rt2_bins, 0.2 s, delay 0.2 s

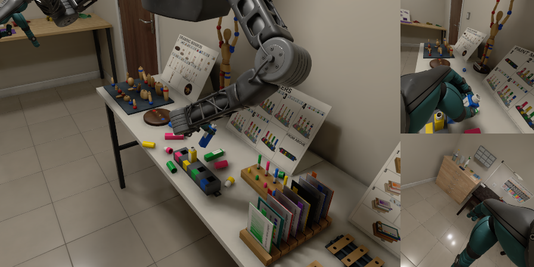R 511 -141 1302, 0 0 -100, 100 0 0, 96, tips 15 -12 123, 23 106 124, 6 106 125, -10 40 66. L 45 206 984, -67 21 -72, 31 95 -1, 18, tips 15 -28 124, 25 -60 126, 7 -62 125, -10 -43 56. Base. Camera 727 874 1585, -58 -61 -54, -73 68 1

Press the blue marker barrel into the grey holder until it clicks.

0 128 128 128 128 128 128 0 128 128 128 128 128 128 128 128 128 128 128 128 148 149 116 137 159 136 246 128 128 128 128 128 128 128 128 128 128 128 128 128 128 128
